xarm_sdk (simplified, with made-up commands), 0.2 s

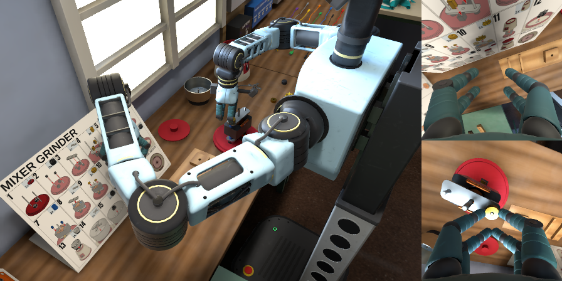R 356 -1 133, 0 0 -100, -39 92 0, 18, tips 18 -17 130, 19 18 130, -19 7 127, -19 -7 127. L 426 358 200, -1 0 -100, -23 -97 0, 43, tips 19 30 131, 19 -30 131, -19 -29 131, -19 30 131. Base. Camera -69 674 815, 42 -57 -70, -81 -58 0
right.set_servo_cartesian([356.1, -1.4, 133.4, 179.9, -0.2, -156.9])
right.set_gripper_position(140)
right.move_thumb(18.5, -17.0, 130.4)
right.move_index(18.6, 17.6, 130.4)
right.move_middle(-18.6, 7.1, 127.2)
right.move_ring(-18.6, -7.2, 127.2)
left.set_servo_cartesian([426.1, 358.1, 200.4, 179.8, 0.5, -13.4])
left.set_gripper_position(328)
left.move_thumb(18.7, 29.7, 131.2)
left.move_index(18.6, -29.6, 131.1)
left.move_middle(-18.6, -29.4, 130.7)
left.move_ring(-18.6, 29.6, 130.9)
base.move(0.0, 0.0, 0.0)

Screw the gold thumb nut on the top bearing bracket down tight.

right.set_servo_cartesian([356.4, -1.2, 133.8, 179.9, 0.2, -154.9])
right.set_gripper_position(29)
right.move_thumb(18.5, -12.0, 129.4)
right.move_index(18.6, 8.6, 127.4)
right.move_middle(-18.6, 5.4, 126.3)
right.move_ring(-18.6, -5.6, 126.3)
left.set_servo_cartesian([426.2, 358.3, 200.3, 179.8, 0.5, -13.4])
left.set_gripper_position(329)
left.move_thumb(18.7, 29.9, 131.2)
left.move_index(18.6, -29.9, 131.1)
left.move_middle(-18.6, -28.9, 130.7)
left.move_ring(-18.6, 29.8, 130.9)
base.move(-0.1, -0.1, 0.0)
